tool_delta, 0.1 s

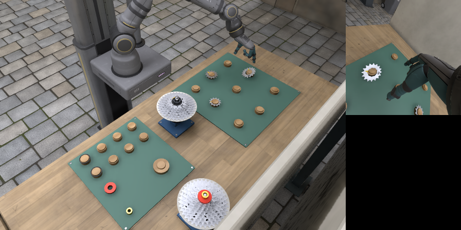R 329 751 977, 5 100 6, 76 0 -65, 59, tips 13 -9 104, 13 88 104, 5 37 63. Base. Camera 892, 1 77 64, 100 -1 0

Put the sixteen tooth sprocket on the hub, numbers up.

R504484493498508522499t500501500i500499500m500500500 B500500500
